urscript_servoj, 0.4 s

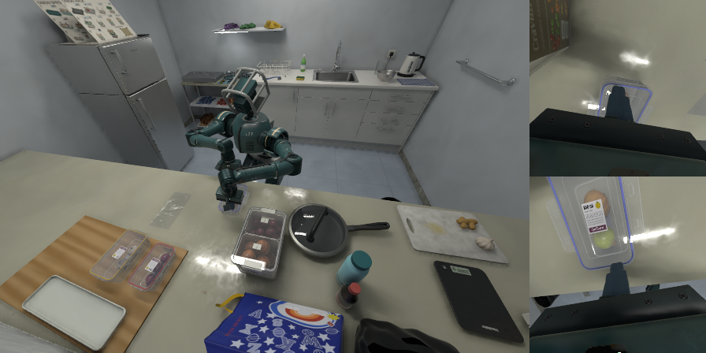R joints 100 -8 -77 80 -87 95 65, 383 154 943, 9 13 -99, 42 -90 -8, 0. L joints 112 46 -101 79 110 -96 -122, 520 275 944, -3 -12 -99, 42 -90 10, 0. Torso joints 246. Base. Camera 830 733 1640, -56 -45 -69, -60 80 -4
servoj([1.7482, -0.1432, -1.3446, 1.4014, -1.5160, 1.6629, 1.1346]) # right
rq_move(255) # right
servoj([1.9570, 0.8061, -1.7613, 1.3706, 1.9279, -1.6706, -2.1364]) # left
rq_move(255) # left
set_torso([0.246])
set_base([0.000, 0.000, 0.0000])

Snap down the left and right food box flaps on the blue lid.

servoj([1.6799, -0.1244, -1.2957, 1.0513, -1.4450, 1.6526, 0.7899]) # right
servoj([2.0157, 1.2115, -1.6952, 1.9596, 1.7838, -1.4869, -1.9279]) # left
rq_move(253) # left
set_base([0.000, 0.000, -0.0001])
